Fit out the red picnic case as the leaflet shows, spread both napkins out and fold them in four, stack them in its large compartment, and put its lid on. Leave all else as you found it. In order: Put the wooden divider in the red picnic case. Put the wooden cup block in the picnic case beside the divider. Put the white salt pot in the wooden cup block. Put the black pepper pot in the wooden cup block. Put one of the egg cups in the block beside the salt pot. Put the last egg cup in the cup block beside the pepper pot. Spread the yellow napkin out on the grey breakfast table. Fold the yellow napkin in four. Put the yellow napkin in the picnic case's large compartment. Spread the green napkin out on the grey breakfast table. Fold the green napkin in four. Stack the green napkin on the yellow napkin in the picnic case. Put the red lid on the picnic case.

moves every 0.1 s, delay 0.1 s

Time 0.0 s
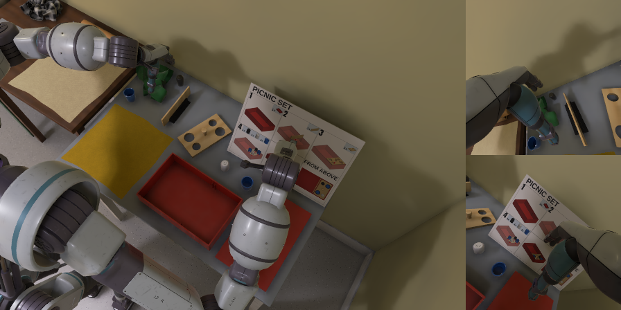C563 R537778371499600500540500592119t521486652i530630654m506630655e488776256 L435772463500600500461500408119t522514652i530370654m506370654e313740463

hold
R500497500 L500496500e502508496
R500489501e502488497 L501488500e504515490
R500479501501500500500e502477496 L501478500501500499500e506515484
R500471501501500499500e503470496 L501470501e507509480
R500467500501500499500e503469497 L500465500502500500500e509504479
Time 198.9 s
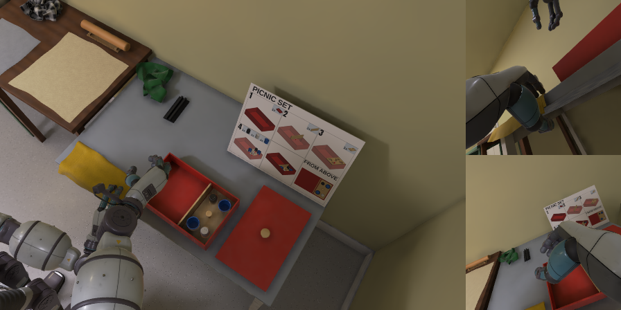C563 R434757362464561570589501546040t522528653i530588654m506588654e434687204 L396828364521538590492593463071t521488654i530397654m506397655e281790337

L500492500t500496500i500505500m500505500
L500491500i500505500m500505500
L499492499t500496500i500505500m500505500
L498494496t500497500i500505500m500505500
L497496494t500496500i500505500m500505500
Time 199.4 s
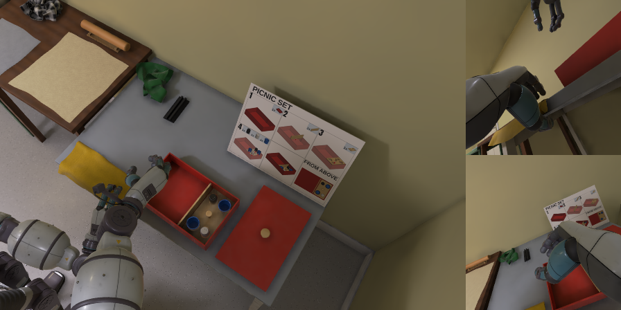C563 R434757362464561570589501546040t522528653i530588654m506588654e434687204 L396825363521538590492593463059t521483654i530404655m506404655e280790338

L495499492t500496500i500505500m500505500
L494501491t500496500i500505500m500506500
L494501490t500495500i500505500m500505500
L495500491t500495500i500505500m500506500
L496498493t500495500i500505500m500506500
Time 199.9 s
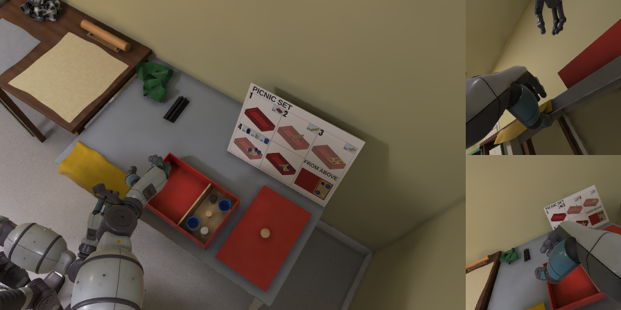C563 R434757362463561570589501546040t522528653i530588654m506588654e434687204 L393824359521538590492593463045t522477654i530412655m506412655e278791337

L497496495t500494500i500505500m500506500
L498494496t500494500i500505500m500506500
L498494497t500494500i500505500m500506500e499500504
L498493497t500494500i500505500m500506500
L499493498t500494499i500505500m500506499
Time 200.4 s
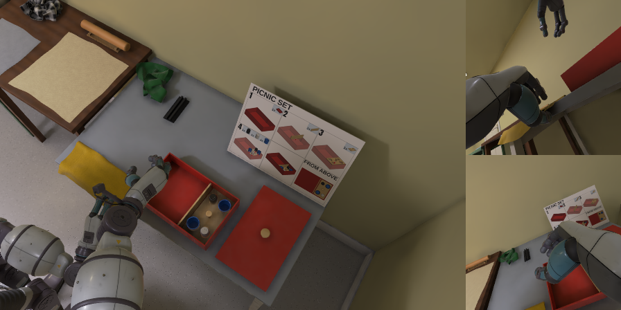C563 R434757362464561570589501546040t522528653i530588654m506588654e434687204 L392822357521538590492593463028t522469654i530419655m506422655e277791338

L500493498t500494499i500505500m500506499
L500493498t500494500i500505500m500505500
L500493499i500505500m500504500
L500494499t500496500i500505500m500504500
L500497499t500494500i500505500m500505500
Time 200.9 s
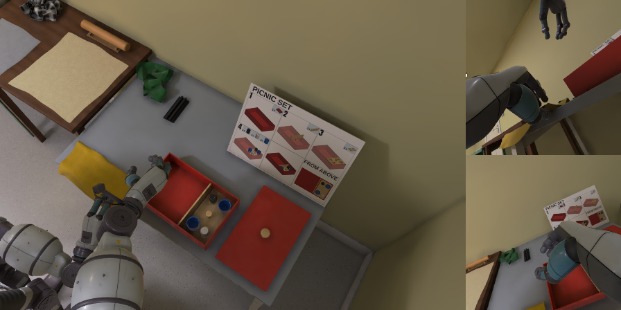C563 R434757362464561570589501546040t522528653i530588654m506588654e434687204 L392818356521538590492593463013t522461654i530427655m506429654e276791338

L500500499t499494500i500505500m500505500
L500503498t499495500i500506500m500505500
L500503498t500494500i500506500m500505500
L500503498t500494500i500506500m500505500
L499503499t500494500i500506499m500504500
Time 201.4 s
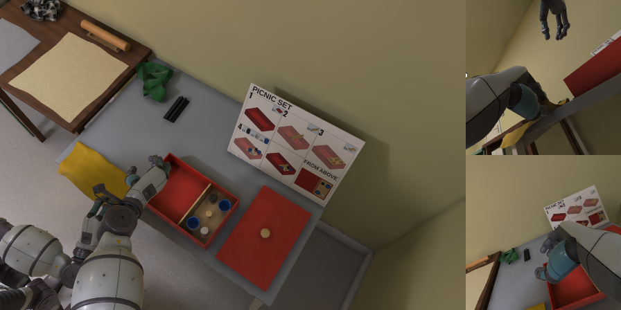C563 R434757362464561570589501546040t522528653i530588654m506588654e434687204 L392819355521537590492593463000t521455654i530434656m506436655e276791337

Lt500492499
L500500500499500501500t501485495i500511496m500505497
L500494501496500501500t503474490i499518493m501509495
L500487501492500502500t504465485i498524489m501512493
L500479501487500503500i498523490
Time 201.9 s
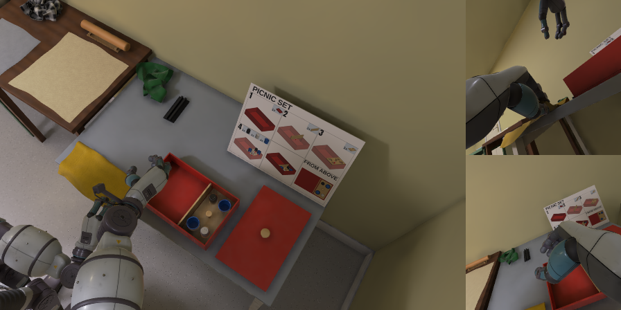C563 R434757362463561570589501546040t522528653i530588654m506588654e434687204 L392818355520543588490590459000t521453654i531436655m505439654e274792338

L501473502483500504500t504467486m501510495
L501471503481500504500e492501506
L500470504482500504500e497499511
L501470508482500504500e501497513
L502469513483500503500e504496516
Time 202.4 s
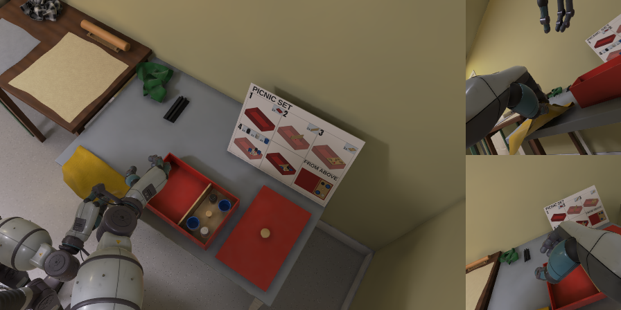C563 R434757362463561570589501546040t522528653i530588654m506588654e434687204 L392805356517569571485573433000t520452654i529436655m505441653e271792341

L503463523484500499500e505495519
L504458531485499496500e502497511
L504454539485499495500e502498506
L504455541486499494500e506495511
L505457541487499494500e510491523
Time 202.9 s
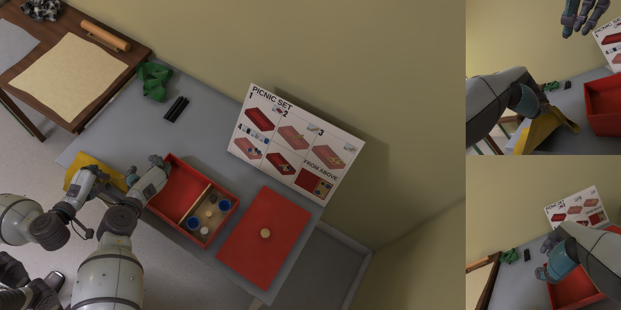C563 R434757362463561570589501546040t522528653i530588654m506588654e434687204 L394785371521585549489552415000t520452654i529435655m505441653e273790348

L505457541487499494500e514488527
L505457542486499494500e516486529
L505457542486499494500e516483532
L505456542486499494500e518481532
L504457541486499494500e517477538
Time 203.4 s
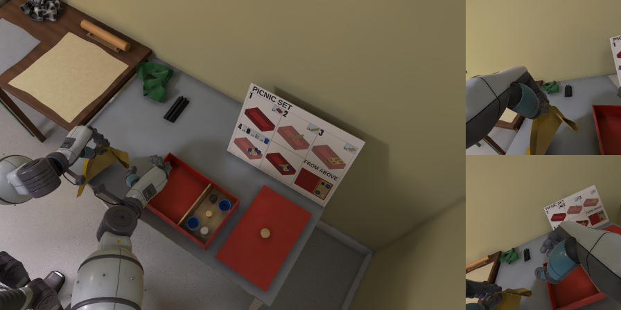C563 R434757362464561570589501546040t522528653i530588654m506588654e434687204 L397764391530591529495531405000t520452654i529435656m505441654e281783363

L504459541486499494500e517478534
L505458542486499494500e516474536
L505458541486500494500e516473534
L504459540487499495500e517474528
L503467533489499496500e516481518
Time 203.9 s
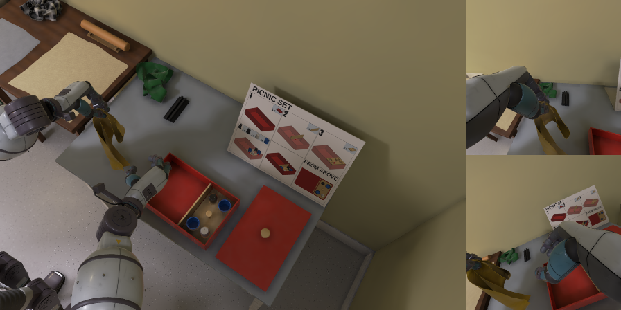C563 R434757362464561570589501546040t522528653i530588654m506588654e434687204 L399744410539592506498508400000t520452654i529435656m505441654e289770380

L503475524492499496500e510483516
L501487512496500498500e503490512
Le500495507
hold
hold
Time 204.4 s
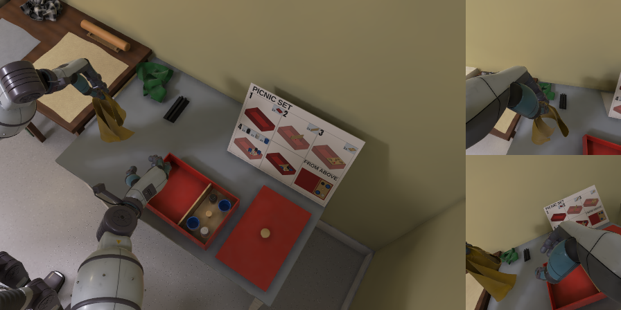C563 R434757362463561570589501546040t522528653i530588654m506588654e434687204 L400737416542591499498500400000t520452654i529435656m505441654e291766384

hold
hold
hold
hold
hold
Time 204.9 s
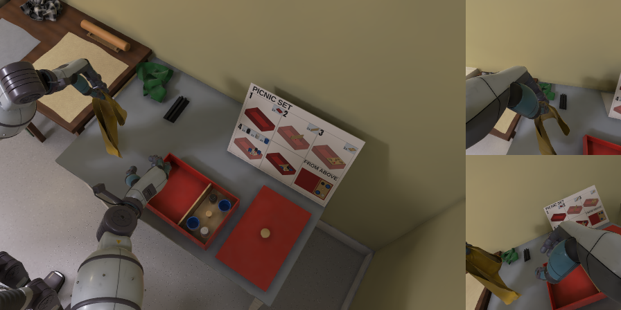C563 R434757362464561570589501546040t522528653i530588654m506588654e434687204 L400737416542591500498500400000t520452654i529435656m505441654e291766384

hold
hold
hold
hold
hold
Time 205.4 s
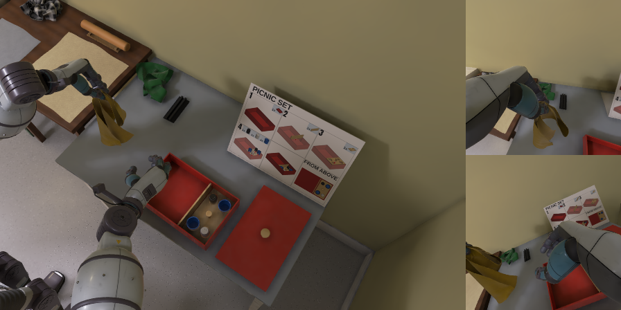C563 R434757362464561570589501546040t522528653i530588654m506588654e434687204 L400737416542591500498500400000t520452654i529435656m505441654e291766384

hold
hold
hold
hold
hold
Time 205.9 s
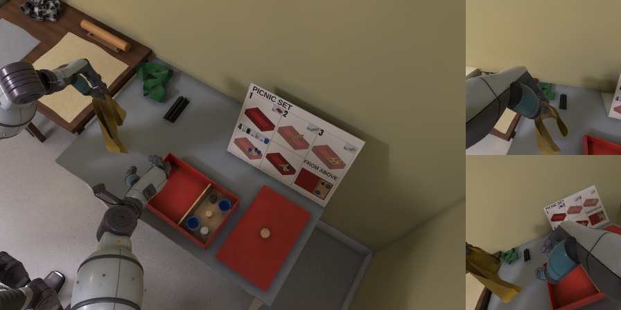C563 R434757362464561570589501546040t522528653i530588654m506588654e434687204 L400737416542591500498500400000t520452654i529435656m505441654e291766384

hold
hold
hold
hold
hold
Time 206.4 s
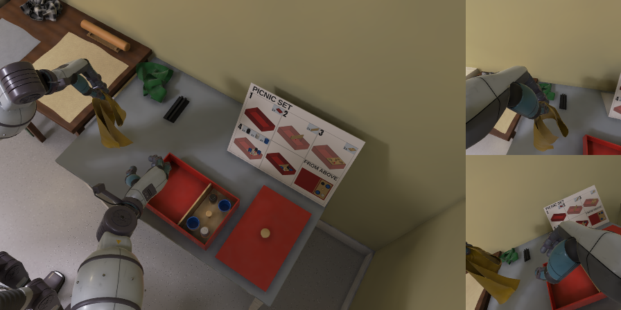C563 R434757362464561570589501546040t522528653i530588654m506588654e434687204 L400737416542591500498500400000t520452654i529435656m505441654e291766384

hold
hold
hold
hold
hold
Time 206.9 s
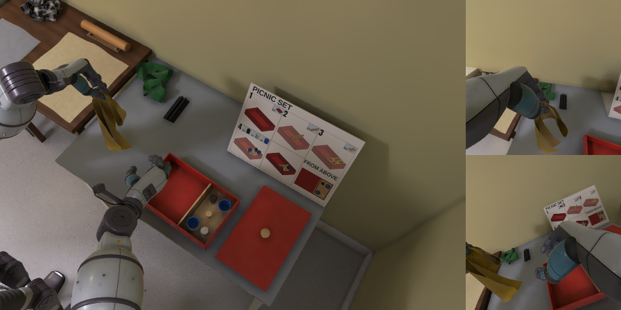C563 R434757362464561570589501546040t522528653i530588654m506588654e434687204 L400737416542591500498500400000t520452654i529435656m505441654e291766384

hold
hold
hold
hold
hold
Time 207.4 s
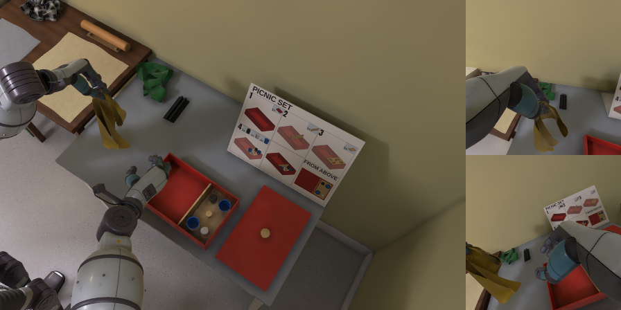C563 R434757362464561570589501546040t522528653i530588654m506588654e434687204 L400737416542591500498500400000t520452654i529435656m505441654e291766384

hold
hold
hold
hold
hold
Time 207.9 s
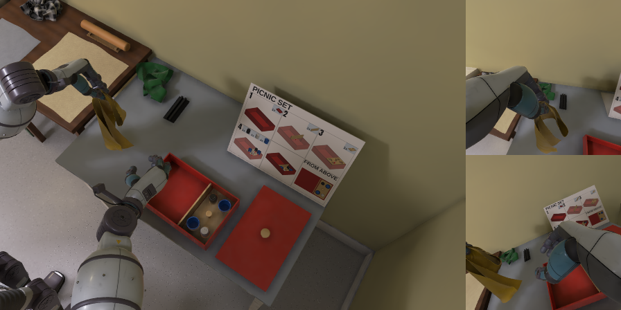C563 R434757362464561570589501546040t522528653i530588654m506588654e434687204 L400737416542591500498500400000t520452654i529435656m505441654e291766384

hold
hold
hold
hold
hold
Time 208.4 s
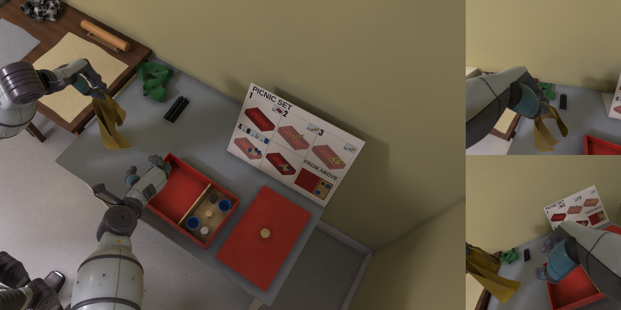C563 R434757362464561570589501546040t522528653i530588654m506588654e434687204 L400737416542591500498500400000t520452654i529435656m505441654e291766384

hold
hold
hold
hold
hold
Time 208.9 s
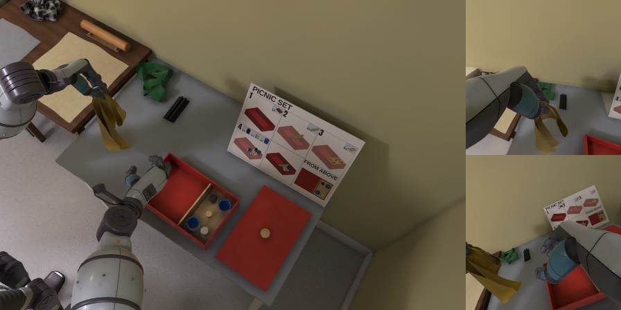C563 R434757362464561570589501546040t522528653i530588654m506588654e434687204 L400737416542591500498500400000t520452654i529435656m505441654e291766384

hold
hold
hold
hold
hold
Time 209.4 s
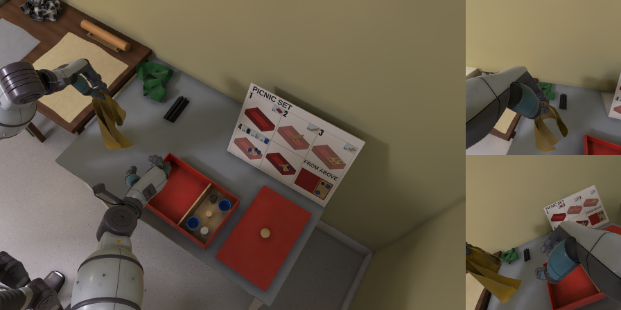C563 R434757362464561570589501546040t522528653i530588654m506588654e434687204 L400737416542591500498500400000t520452654i529435656m505441654e291766384

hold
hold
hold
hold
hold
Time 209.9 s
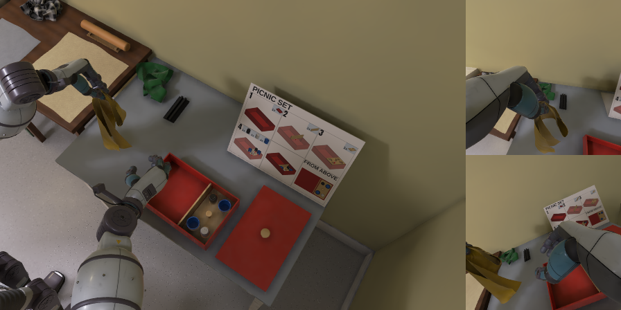C563 R434757362464561570589501546040t522528653i530588654m506588654e434687204 L400737416542591500498500400000t520452654i529435656m505441654e291766384

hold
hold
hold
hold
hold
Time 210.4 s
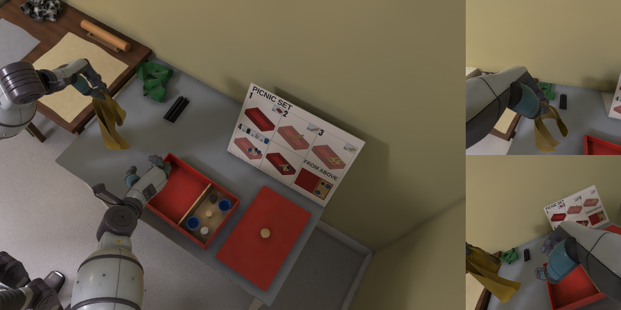C563 R434757362464561570589501546040t522528653i530588654m506588654e434687204 L400737416542591500498500400000t520452654i529435656m505441654e291766384

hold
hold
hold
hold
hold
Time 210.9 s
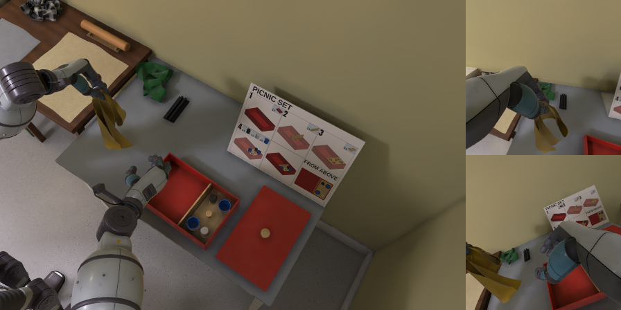C563 R434757362464561570589501546040t522528653i530588654m506588654e434687204 L400737416542591500498500400000t520452654i529435656m505441654e291766384

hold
R493498507501503500500t500499500i500501500m500501500
R486496516503507500500t500498500i500502500m500502500
R477494526504512501500
R472492532505515501500e493578522
R469491535505516501500t500499500e491583533
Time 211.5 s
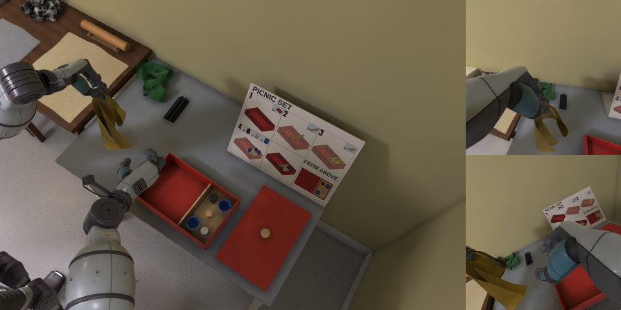C563 R426755371473558577594500533044t522526653i530590654m506590654e433708208 L400737416542591500498500400000t520452654i529435656m505441654e291766384

R469491536506516501500e488584543
R470494535505516501500e482585551
R472497535505516501500e477582557
R477498534504512501500
R484505532503507501500
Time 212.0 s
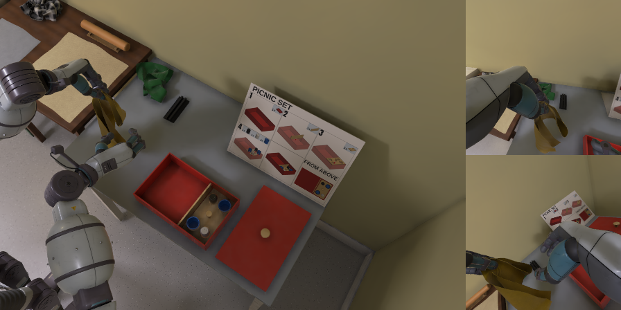C563 R413752389493551586600500508044t522526653i530590654m506590654e424746233 L400737416542591500498500400000t520452654i529435656m505441654e291765384

R492511530501503500500 L500501500
R496514529
R498515527e492516525
R499513523e494511521
R500509516
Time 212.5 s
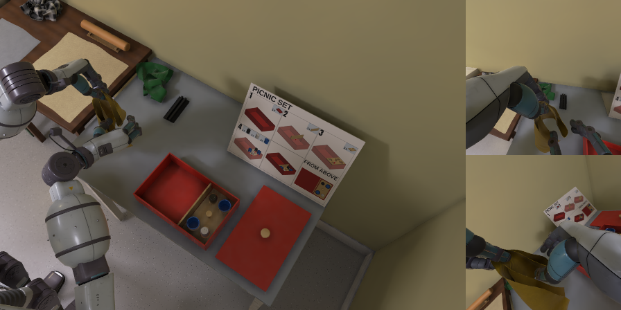C563 R411758403495550586600500506044t522526653i530590654m506590654e418758247 L400737416542591500498500400000t520452654i529435656m505441654e291765384

L500500500
hold
hold
hold
hold
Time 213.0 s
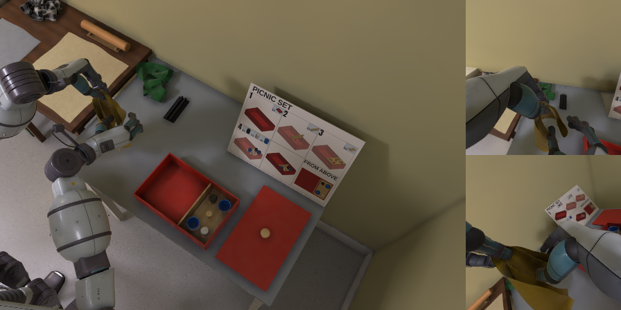C563 R410759404495550586600500506044t522526653i530590654m506590654e417759249 L400737416542591500498500400000t520452654i529435656m505441654e291765384

hold
hold
hold
hold
hold
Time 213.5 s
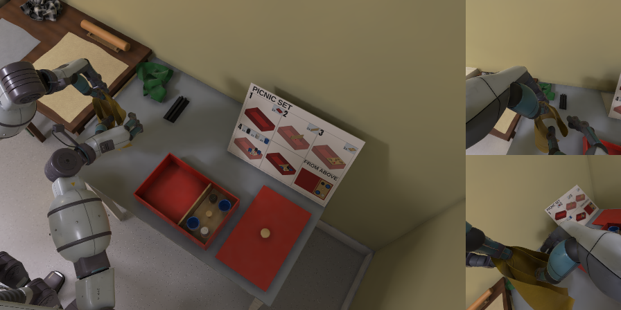C563 R410759404495550586600500506044t522526653i530590654m506590654e418759249 L400737416542591500498500400000t520452654i529435656m505441654e291765384

hold
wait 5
R500501500t500501500i500499500
Rt500505500i500496500m500496500
R500502501i500495500
Rt500505500m500496500
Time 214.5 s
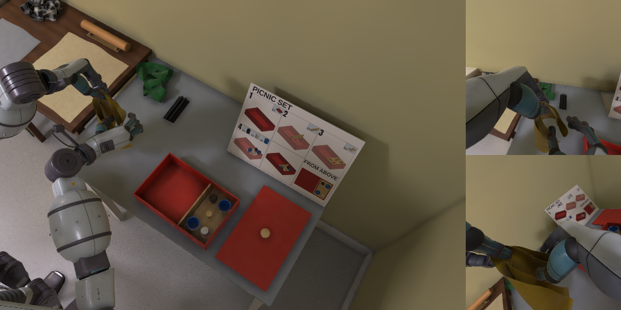C563 R410759404495550586600500506038t522529653i530587654m506588654e417759249 L400737416542591500498500400000t520452654i529435656m505441654e291765384

Rt500504500i500495500m500496500
Rt500504500i500495500m500496500
Rt500504500m500496500
Rt500504500i500495500m500496500
Rt500504500i500495500m500496500
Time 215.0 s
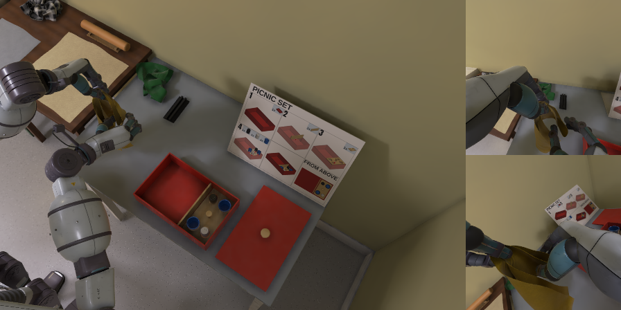C563 R410760405495550586600500506026t522535653i530581654m506582654e417759249 L400737416542591500498500400000t520452654i529435656m505441654e291765384

Rt499504500i500495500m500496500
Rt499504500i500495500m500496500
Rt500504500i500495500m500496500
Rt500504500i500495500m500496500
Rt500505500i500495500m500496500
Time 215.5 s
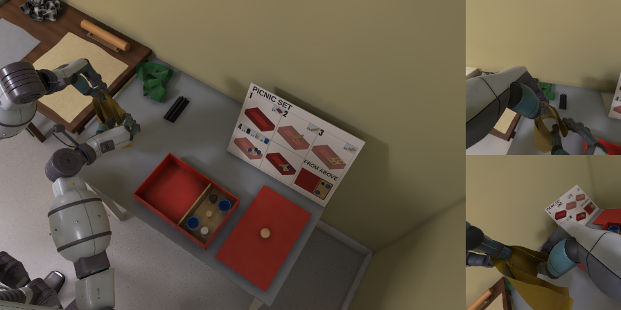C563 R410760405495550586600500506013t521541653i530573655m506576654e417759249 L400737416542591500498500400000t520452654i529435656m505441654e291765384

Rt500504500i500495500m500496500
Rt500505500i500495500m500496500 L500499500
Rt500505500i500494500m500496500
Rt500505500i500494500m500496500
Rt500505500i500494499m500496500
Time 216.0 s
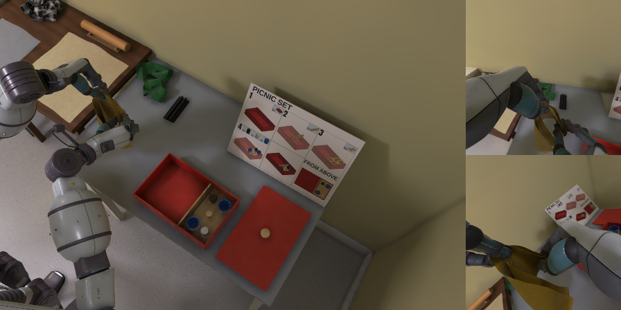C563 R410760405495550586600500506001t521547654i530566656m506570654e417759249 L400736416542591500498500400000t520452654i529435656m505441654e291765384

R500499499t500506499m500496500 L499500500499500500500
R497498496498497500500t500504499i500496499m500495500 L494501497498502499500e491500508
R493497491495493500500t500502499m500495500 L488502493497503499500e481499516
R488495487491489500500i500496499m500495500 L479504490495505498500e470498524
R485493483488486499500t501509498i500493498m500499500 L474504487494507498500e463497526
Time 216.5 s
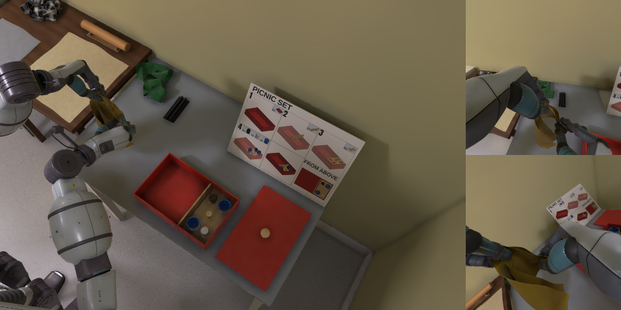C563 R408759401488555582599501514000t521546654i530565656m506563655e421754246 L396737413543590495495497400000t520452654i529435656m505441654e285765390

R484493481487485499500t502520494i499486495m500497498 L471507485493508498500e458496527
R484493481487484499500t504531488i498479491m501494495 L472506485492508498500e458495525
R483493482487484500500t504533486i498476490m501491495 L473506484492507498500e463501514
R483493482487484500500 L473507484492507498500e469509501
R483492482487485500500i495479490 L473507483492508498500
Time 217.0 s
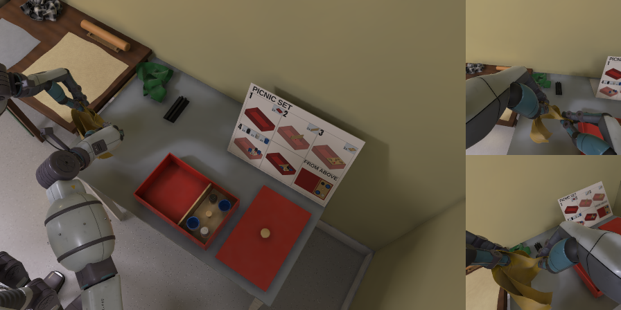C563 R399756392470571563592505538000t520549654i531563655m506562654e432737241 L382740405546587480482486403000t520452654i529435656m505440654e266765398

R482492482487484500500i497478490 L473506484492508498500
R481492483487484500500 L474506484493508498500
R481493484486484500500 L474507484493507498500
R481493484486484499500 L475507484493507498500
R481493484487484499500 L475507484492508498500
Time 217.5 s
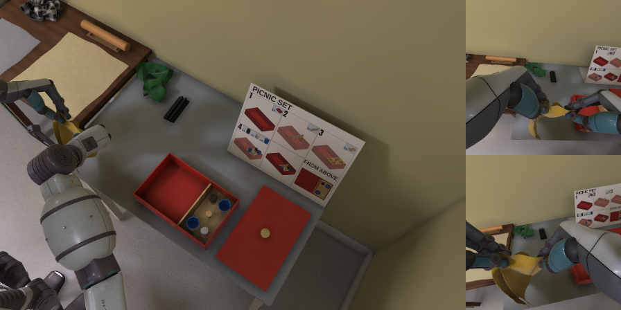C563 R389753382458583537580514559000t519550653i531564655m506563654e438726242 L369743396546581464469476408000t520452654i529435656m505440654e253773392

R480493484487484500500 L476507484492508498500
R479493485487485500500 L476507483493507498500
R478493486487484500500e507491520 L476507483493507498500
R478494486487484500500 L477507482493508498500
R480496487486484499500 L478509485493508498500e471508488
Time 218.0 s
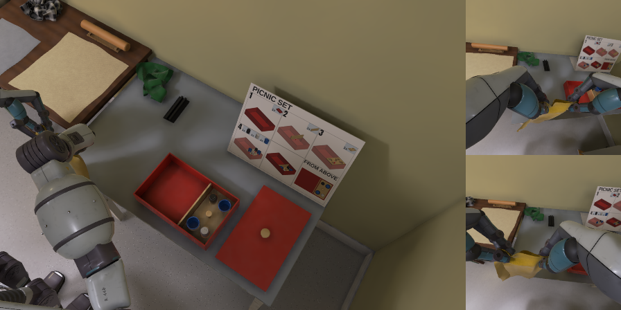C563 R378750372453588506562528573000t519550653i531564655m506563654e441721249 L357746386543574449457467416000t520452654i529435656m505440654e240778385

R482501489487485499500 L481513486493507498500
R485517491490489500500 L485526488494505499500
R489535492493494501500 L489540490495503500500
R495548496496497502500 L495550495
R501554501497499502500 L500553501498500501500
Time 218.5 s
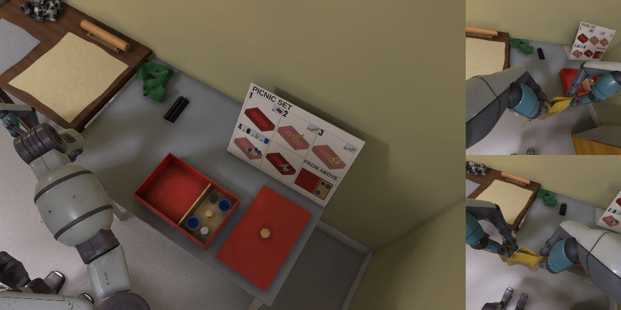C563 R371761367454587485550539578000t519550653i531564655m506563654e439725254 L350761381540568439450461423000t520452654i529435656m505440654e225783375

R507556510 L506555509498500501500
R511554517 L511554517498500501500
R516550525499500500500e492517511 L516551525
R519547529499500501500e493516516 L519547529499499501500
R522544533499501501500 L521544532499499501500
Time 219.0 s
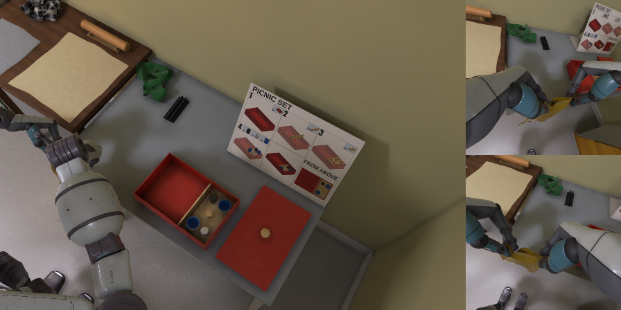C563 R377787376452586482548543576000t519550653i531564655m506563654e435735257 L356787389539567437450457424000t520452654i529435656m505440654e221786369

R522543534 L523543534
R524538537500500500500 L525538538500499501500
R526534539499500500500 L527534540500499501500
R529529543 L528529543499499501500
R530525545499501500500 L530525545
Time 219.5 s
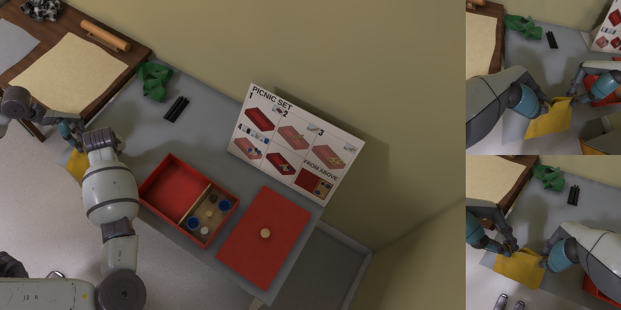C563 R389806394450584480547546575000t519550653i531564655m506563654e430743272 L368805407537566435451454426000t520452654i529435656m505440654e233785374

R530521546e491505541 L531521547
R529518545500500500500e491502541 L530519545500499501500
R524515537500500500500 L525516537
R518512527 L518511527
R510505515 L510506515
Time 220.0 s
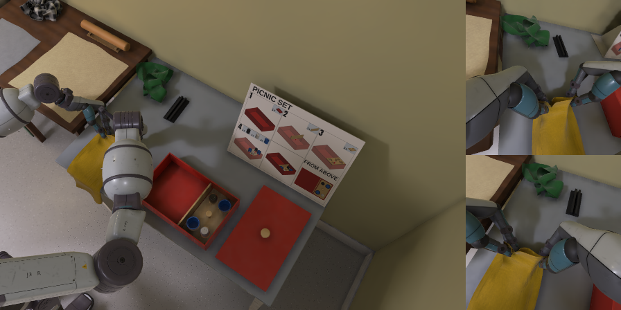C563 R401815413449583478547548574000t519550653i531564655m506563654e425745290 L380815427537565434452452427000t520452654i529435656m505440654e249780383

hold
hold
hold
hold
hold
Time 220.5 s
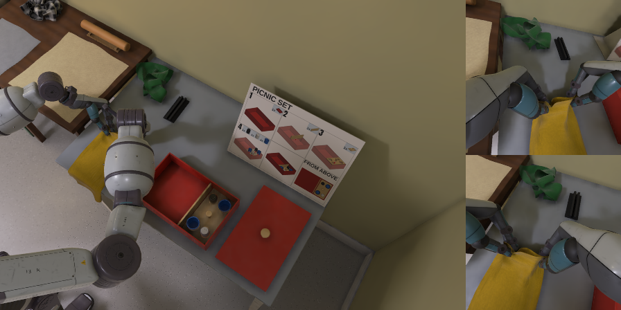C563 R402815415450584479547547575000t519550653i531564655m506563654e425745291 L381815428537566435452453426000t520452654i529435656m505440654e250779383

R500501501
R501501501
hold
hold
hold
hold
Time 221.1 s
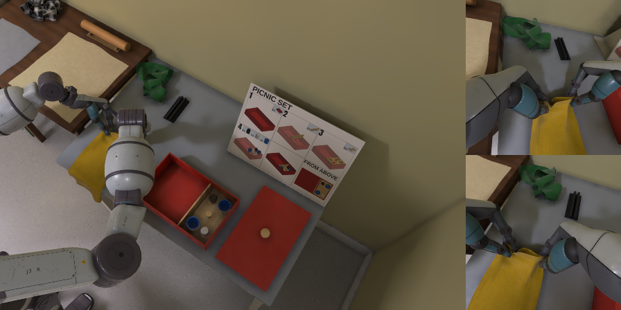C563 R402816415450584479547547575000t519550653i531564655m506563654e424746291 L381815428537566435452453426000t520452654i529435656m505440654e250779383

hold
R504502507497500502500 L504502506497500502500
R508504513495500504500 L508504512495500504500
R510505517493500504500 L511505517494500504500
R510506515494500503500 L510507515494500504500
R506504509496500502500 L505504509
